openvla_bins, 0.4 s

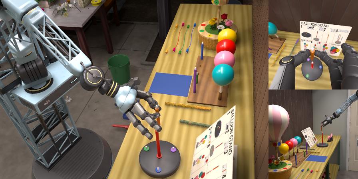R 83 86 1037, 86 45 23, -17 68 -71, 6, tips 0 -19 174, 30 99 175, 0 11 177, -30 99 175. Base. Camera 1890, -12 -75 -66

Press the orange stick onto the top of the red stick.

123 135 135 127 126 130 0 128 128 128 128 128 128 128 128 128 128 128 128 128 128 128
